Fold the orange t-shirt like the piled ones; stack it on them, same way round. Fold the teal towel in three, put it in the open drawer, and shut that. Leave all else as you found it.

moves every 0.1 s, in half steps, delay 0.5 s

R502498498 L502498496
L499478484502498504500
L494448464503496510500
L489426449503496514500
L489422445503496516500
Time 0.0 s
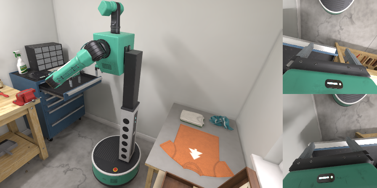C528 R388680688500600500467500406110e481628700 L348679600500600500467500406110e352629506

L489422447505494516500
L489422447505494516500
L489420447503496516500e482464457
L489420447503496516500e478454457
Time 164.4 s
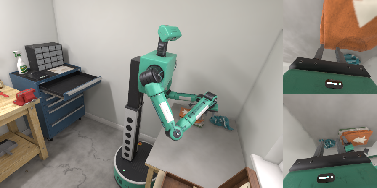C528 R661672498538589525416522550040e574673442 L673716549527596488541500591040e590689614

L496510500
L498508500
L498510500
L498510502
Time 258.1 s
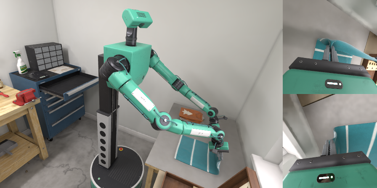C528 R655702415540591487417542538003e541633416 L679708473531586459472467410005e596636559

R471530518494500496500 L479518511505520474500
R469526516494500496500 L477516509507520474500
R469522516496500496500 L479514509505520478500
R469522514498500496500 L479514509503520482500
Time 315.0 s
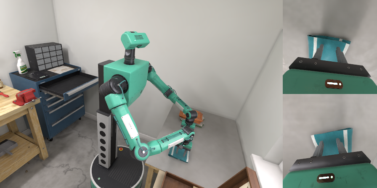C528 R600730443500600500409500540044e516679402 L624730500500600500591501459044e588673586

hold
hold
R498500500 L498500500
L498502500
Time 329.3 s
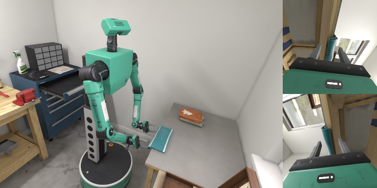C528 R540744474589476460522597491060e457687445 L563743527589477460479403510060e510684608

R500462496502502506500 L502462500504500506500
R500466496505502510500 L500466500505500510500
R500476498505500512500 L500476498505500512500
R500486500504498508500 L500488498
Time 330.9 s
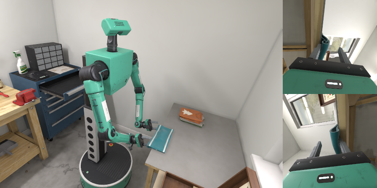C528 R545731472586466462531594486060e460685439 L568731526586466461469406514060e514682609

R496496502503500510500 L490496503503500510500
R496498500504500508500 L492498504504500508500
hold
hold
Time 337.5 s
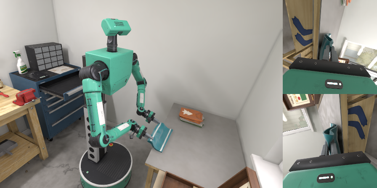C528 R548724470588528461475596512008e455678417 L570723525588528461526404488005e518670631

R523470489496500494500e521488491 L523470489496500494500e514496493
R523468489496500494500 L523470489498500494500e512498493
R521468489498500494500 L525466487498500492500e515498491
R521468489498500494500 L523466487496500492500
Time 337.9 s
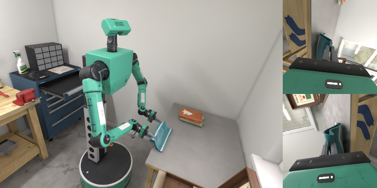C528 R552719469589523460479597510008e456677416 L574718524589524461522403490005e520669631

R519468489496500492500 L521466489496500494500
R517468491 L521468491496500494500
R516468493498500494500 L519468491498500494500
R516470493498500494500 L517470491498500494500
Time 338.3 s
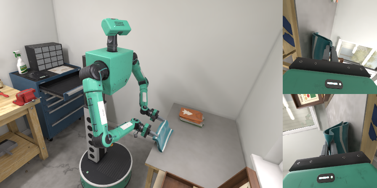C528 R557712467590519460483598507008e460675415 L579712521590519460518402492005e523668630

R514472493496500494500 L516470493
R512474493 L514472493498500496500
R510474495498500496500 L512474493498500496500
R508476494498500496500 L508476494498500496500
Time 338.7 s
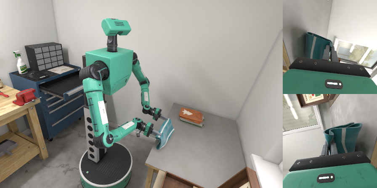C528 R562706464590514459487599506008e462673413 L584705519590514460513401494005e525668628

R506478494498500496500 L508478494498500496500
R506480496498500496500e512490493 L508480496498500496500
R506482496498500496500 L508482496498500496500
R504488498 L504488498
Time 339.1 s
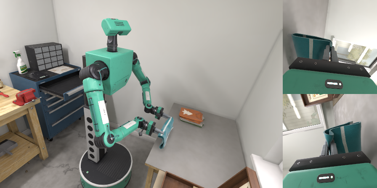C528 R565701463591511459490599504008e464672412 L588700517591512460511401495005e527667628

hold
L498496500
hold
hold
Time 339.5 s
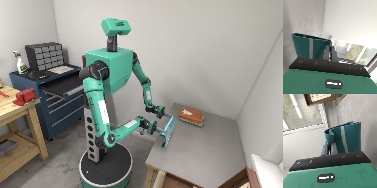C528 R567696462591508459492600503008e465670411 L590695516591509460508400496005e529666627

hold
hold
hold
hold
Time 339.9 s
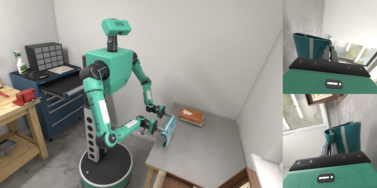C528 R568695462591507459493600503008e466670410 L591694516591508459507400497005e529666627

hold
hold
hold
hold
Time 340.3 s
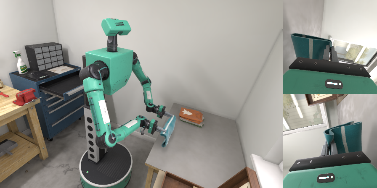C528 R568695462591507459493600503008e466670410 L591694516591508459507400497005e529666627

hold
hold
hold
hold
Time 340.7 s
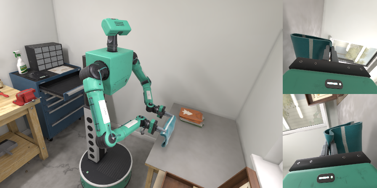C528 R568695462591507459493600503008e466670410 L591694516591508459507400497005e529666627

R498490500e500492498 L498490500e506490496
R498476500e500478498 L498476500e506476496
R498462498e500464498 L498460500e504464498
R496452500e500458498 L496452500e502458500
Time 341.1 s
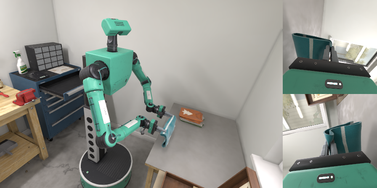C528 R568695462591507459493600503008e466670410 L591694516591508459507400497005e529666627

R496446500e500456498 L496448500e502456500
R498448500e500456498 L498450500e502458498
R498456500e500458500 L498454500e500460498
R498456500e500458500 L498454500e500460498
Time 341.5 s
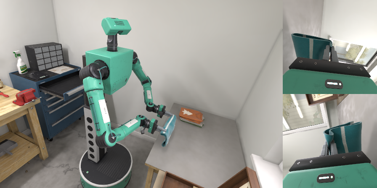C528 R568692462591507459493600503008e466668410 L591691516591508460507400497005e530664627

R498458500e500458500 L496458500e500460498
R496458500e502456500 L498458500e502460498
R496458500e502458500 L498458500e502460498
R498458500e500458500 L498458500e500460498
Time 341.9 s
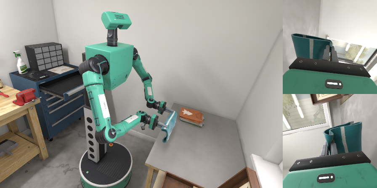C528 R568682462591507459493600503008e466659410 L591681516591508460507400497005e530655627

R498462500e500458502 L496462500e500460496
R498474500e500464502 L496474500e498466494
L498486500
hold
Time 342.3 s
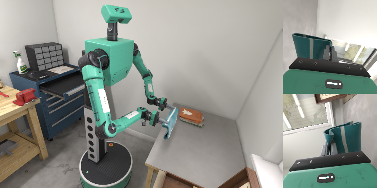C528 R568673462591507459493600503008e466650410 L591672516591508459507400497005e530646628

hold
R498494500
hold
hold
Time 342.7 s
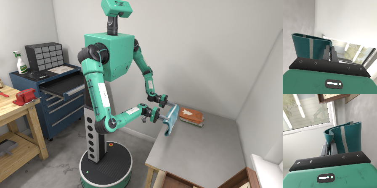C528 R568666462591507459493600503008e466641410 L591665516591508460507400497005e530637627

hold
B500500496
B500500490
B500500483
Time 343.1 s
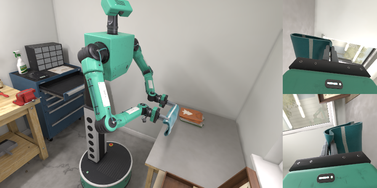C528 R568666462591507459493600503008e466641410 L591665516591508459507400497005e530637627

B500500477
B500500471
B500500465
B500500459
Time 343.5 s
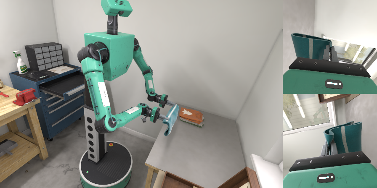C528 R568666461591507459493600503008e466641410 L591665515591508459507400497005e530637627

B500500454
B500500448
B500500443
B500500439
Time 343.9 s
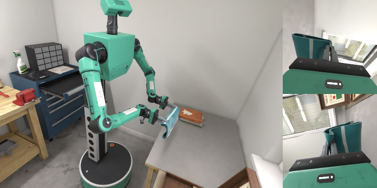C528 R563666453588507453493600503008e458641409 L590665506588508453507400496005e536637621

B500500434
R496498500 B500500429
B500500427
B500500424
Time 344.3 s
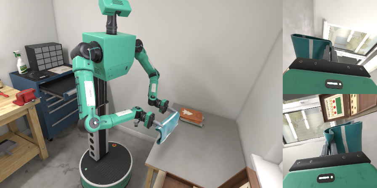C528 R554666440582507443494600504008e442641408 L587665489582508444506400496005e548637607

B500500420
B500500417
B500500416
R498498502500500498500 B500500415
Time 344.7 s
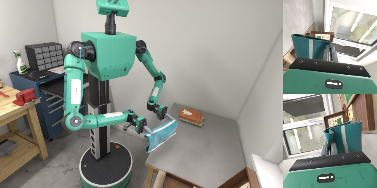C528 R532666418568507427495600505008e418641411 L575665459568508427505400494005e562637585

B500500414
B500500413
B500500414
B500500414
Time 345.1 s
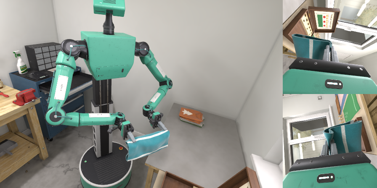C528 R508666402552507415496600506008e391641419 L558665433552508415504400494005e572637556

B500500415
B500500416
B500500418
B500500422
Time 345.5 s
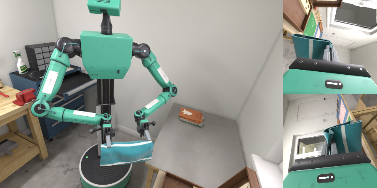C528 R470666389525507404498600507008e366641436 L526665404526508404502400493005e575637522

B500500424
B500500427
B500500431
B500500434
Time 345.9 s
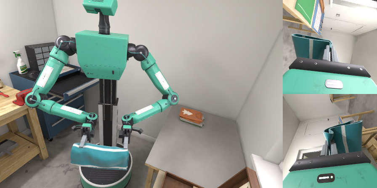C528 R434666386500507400500600507008e345641458 L492665387500508400500400492005e569637489

B500500439
B500500445
B500500449
B500500455
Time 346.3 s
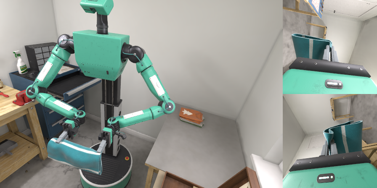C528 R405666391480507402501600507008e332641482 L463665380480508402499400493005e557637461

B500500460
B500500466
B500500472
B500500479
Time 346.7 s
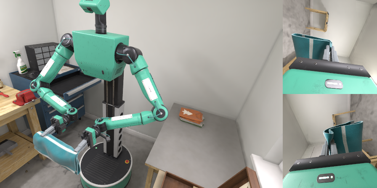C528 R377666402460507409503600506008e325641503 L432665379460508409497400493005e542637441

B500500485
B500500491
hold
B500499496
